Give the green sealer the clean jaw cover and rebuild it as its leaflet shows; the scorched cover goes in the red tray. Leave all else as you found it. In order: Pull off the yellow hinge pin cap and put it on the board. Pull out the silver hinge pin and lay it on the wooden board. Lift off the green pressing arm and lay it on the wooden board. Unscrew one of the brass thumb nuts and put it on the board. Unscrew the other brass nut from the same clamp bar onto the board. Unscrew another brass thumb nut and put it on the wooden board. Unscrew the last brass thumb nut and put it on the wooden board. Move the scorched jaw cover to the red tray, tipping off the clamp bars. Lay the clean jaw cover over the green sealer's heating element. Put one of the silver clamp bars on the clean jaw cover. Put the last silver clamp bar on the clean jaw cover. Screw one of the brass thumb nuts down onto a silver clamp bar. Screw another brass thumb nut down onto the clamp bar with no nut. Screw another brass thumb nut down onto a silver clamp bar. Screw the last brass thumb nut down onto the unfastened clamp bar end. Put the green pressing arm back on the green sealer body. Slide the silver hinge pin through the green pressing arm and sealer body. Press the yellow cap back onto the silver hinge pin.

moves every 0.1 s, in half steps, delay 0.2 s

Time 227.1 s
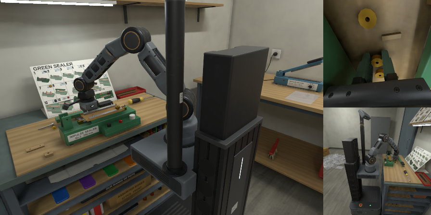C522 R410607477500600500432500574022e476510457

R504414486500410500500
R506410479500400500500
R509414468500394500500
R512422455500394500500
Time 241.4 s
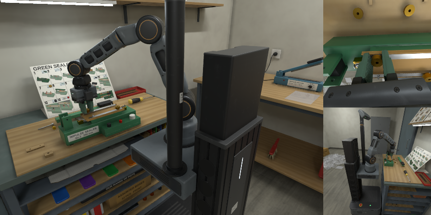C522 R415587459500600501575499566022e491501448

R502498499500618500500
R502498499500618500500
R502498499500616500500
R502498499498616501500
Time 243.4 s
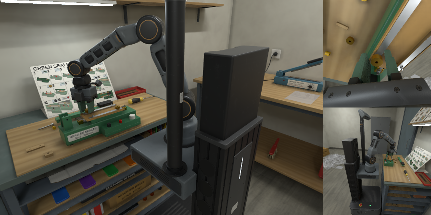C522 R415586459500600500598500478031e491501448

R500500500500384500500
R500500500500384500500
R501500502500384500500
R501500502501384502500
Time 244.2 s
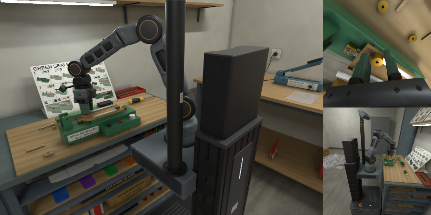C522 R415586459500600500488500599031e491501448

R500498500502384499500
R500500500502384501500
R500500500500384500500
R500500500500384500500
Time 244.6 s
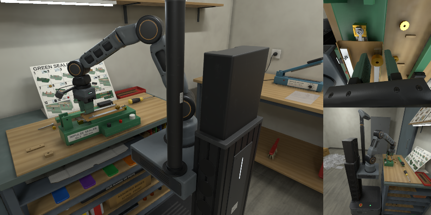C522 R415586459500600501415500553031e491501448

R500500500500384500500
R502500499500384500500
R500500500500384500500
R500500500500384500500
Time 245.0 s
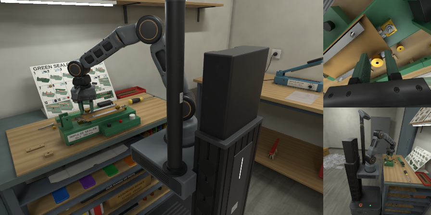C522 R415586459500600500406500466031e491501448

R500500500500392500482
R500498500500432500500
hold
hold
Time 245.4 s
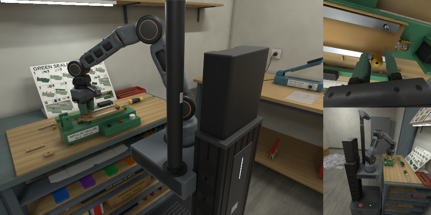C522 R415586459500600500460500408031e491501448

R500500500
hold
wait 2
R500500500498548501500
R500500500498598501500
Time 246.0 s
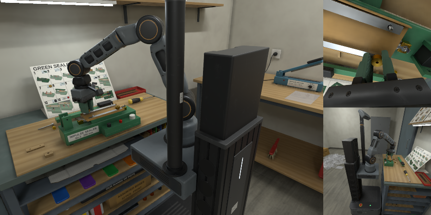C522 R415586459500600500464501407021e491501448

R500500500500616500500
R500500500500616500500
R500500500500616500500
R500500500500616500500
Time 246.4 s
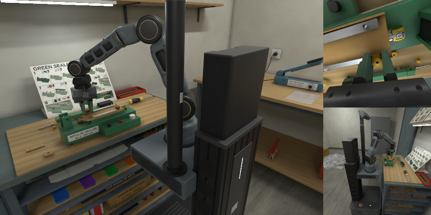C522 R415586459500600500412500453021e491501448

R500500500500616500500
R500500500500616500500
R502500499500618500500
R502500499499618498500
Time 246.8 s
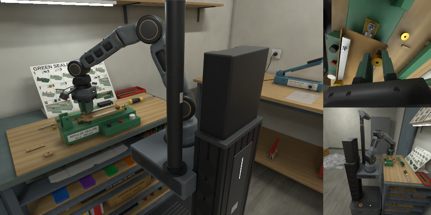C522 R415586459500600501408499539021e491501448

R502500499499616498500
R502500499500616500500
R502500499500616500490
R502500499500616500500
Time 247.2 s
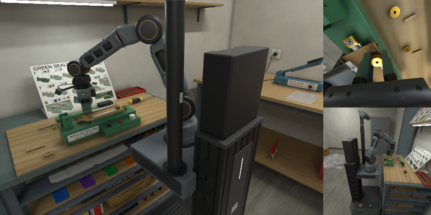C522 R415586459500600501473499596021e491501448

R502500499500616500500
R502500499498616501500
R502500499498618501500
R502500499500618500500
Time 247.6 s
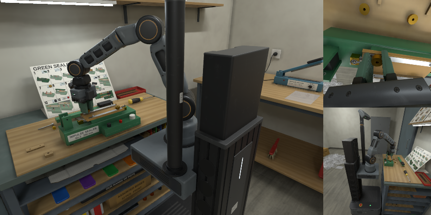C522 R415586459500600501559499581021e491501448

R502500499500616500500
R502500499498616501500
R502500499498616501500
R502500499500616500500
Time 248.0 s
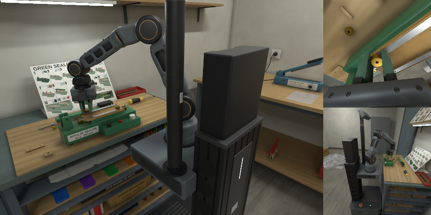C522 R415586459500600501600500504021e491501448

R502500499500618500500
R502500499498618501500
R500500500500484500500
hold
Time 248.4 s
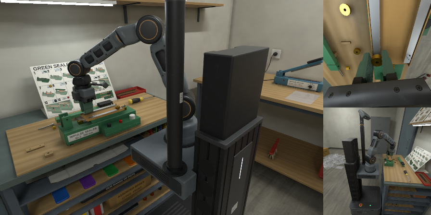C522 R415586459500600500567500425021e491501448

hold
hold
hold
R500500500500548500500
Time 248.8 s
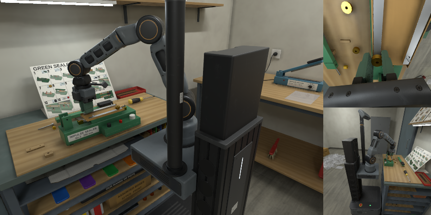C522 R415586459500600500578500438021e491501448

R500500500500588500515
R500500500500566500510
hold
hold
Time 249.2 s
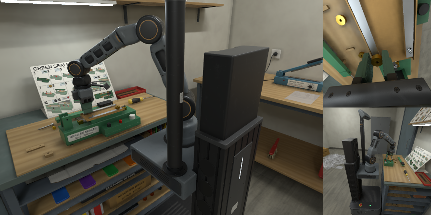C522 R415586459500600501549500413022e491501448

R500498500
R500486500
R500470500500496500500
R493450504500478500500
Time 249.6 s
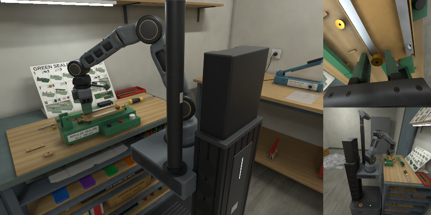C522 R415586459500600501545500411031e491501448

R483438507500454500500
R476456509500426500500
R468484512500406500503
R464502513500400500500
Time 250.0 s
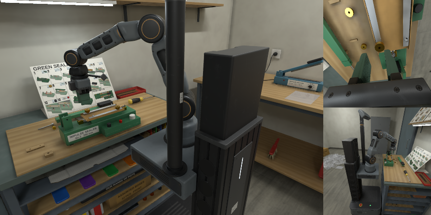C522 R413576460500600501560501420031e493500447

R468512512500398500500
R472518510500398500500
R472524510500398500500
R474528510501398502500
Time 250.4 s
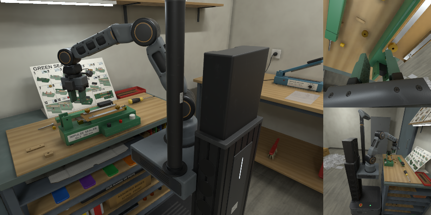C522 R405576463500600500600500493034e486503449

R479530508501400502500
R483532505500400500500
R483536505500398500505
R485540506501398502500
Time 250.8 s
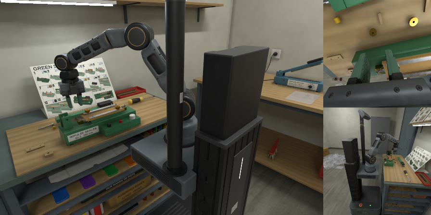C522 R400582464500600500576500565034e480506450

R489544505501398502500
R492548502502398499500
R492548502502400499497
R496544501500412500500
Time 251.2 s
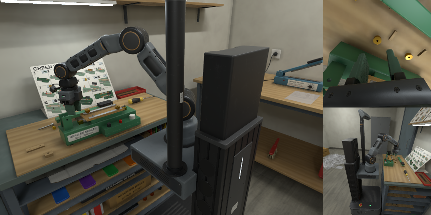C522 R397592466500600500507500600039e475510451

R498540501500426500500
R498532501501442502500
R500522500501460502500
R502510501500480500500
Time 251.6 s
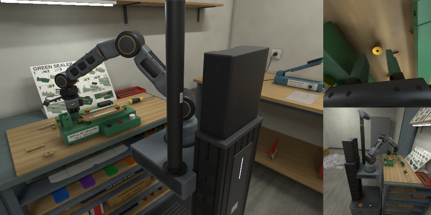C522 R396601466501600501447500585036e471513452

R500502500
hold
hold
R501512502500500500503
R501524502
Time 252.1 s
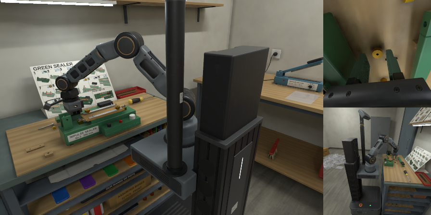C522 R396603466500600500436500576036e470514452

R500530500
R500528500
R500516500498500501495
hold
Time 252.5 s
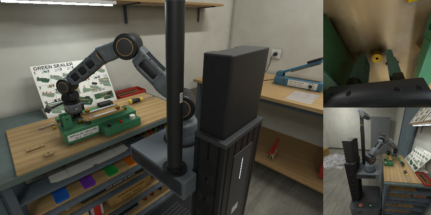C522 R396607466500600500436500576038e468515453

hold
R500500500500500500478
hold
hold
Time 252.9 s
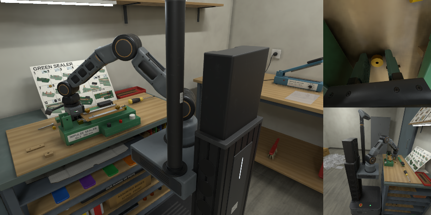C522 R396610466500600500436500576033e467516453

hold
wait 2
R500486500500494500490
R502468499500484500500
R504444499500464500500
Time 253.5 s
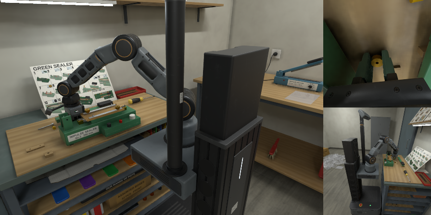C522 R396610466500600500436500576022e467516453

R505428496500440500500
R510416493500422500500
R517412489500410500500
R525420484500404500500
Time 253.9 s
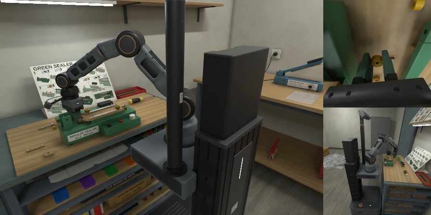C522 R397598465500600500417500555022e472512452

R532434480500404500500
R541452475500404500500
R549468469500402500500
R558484462500402500500
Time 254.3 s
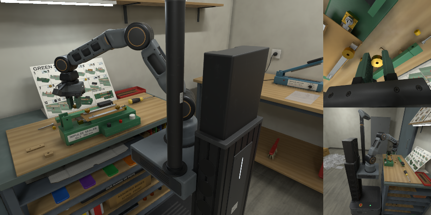C522 R401583463500600500400500496022e481505449

R563498458500406500500
R563512460500416500500
R558520464500430500500
R544520472500450500500
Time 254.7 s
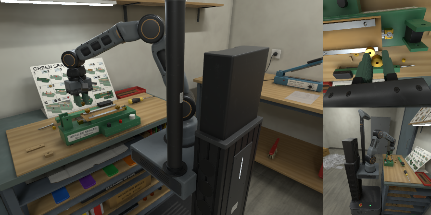C522 R414577454500600500436500423022e494499446

R530516481500468500500
R514508490499484498500
R503502497
hold
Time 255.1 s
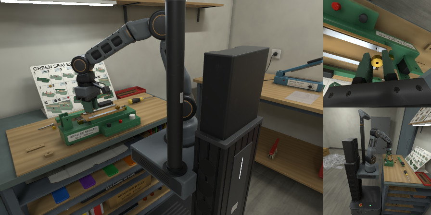C522 R424581448500600501472500404022e502497444

hold
R500512500
R500522500499500502500
R500524500
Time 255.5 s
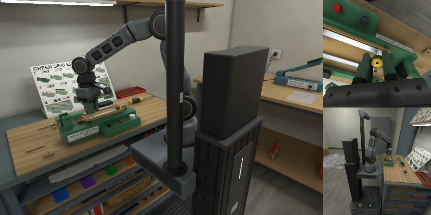C522 R425581447501600500474500403022e502497444

R502518499
hold
R500502500
hold
